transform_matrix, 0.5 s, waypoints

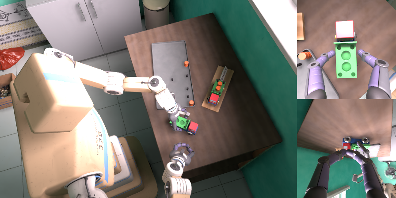R 425 -151 112, 51 49 -71, -68 73 0, 0, tips 0 -8 145, 0 6 146. L 474 -26 48, 28 -30 -91, -74 -67 -1, 59, tips 0 38 145, 0 -38 146. Base. Camera 222 -399 1257, 11 42 -90, 93 -37 -6
right matrix: -0.518 -0.685 0.513 0.425 -0.483 0.729 0.485 -0.151 -0.706 0.004 -0.708 0.112; gripper: 0.000; thumb: 0.000 -0.008 0.145; index: 0.000 0.006 0.146
left matrix: 0.606 -0.744 0.283 0.474 -0.681 -0.669 -0.300 -0.026 0.412 -0.011 -0.911 0.048; gripper: 0.059; thumb: 0.000 0.038 0.145; index: 0.000 -0.038 0.146
base: 0.000 0.000 0.000

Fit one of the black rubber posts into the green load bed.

right thumb: 0.000 -0.005 0.144; index: 0.000 0.002 0.145
left matrix: 0.640 -0.663 0.388 0.490 -0.585 -0.748 -0.315 0.015 0.499 -0.025 -0.866 0.088; gripper: 0.037; thumb: 0.000 0.025 0.146; index: 0.000 -0.025 0.147
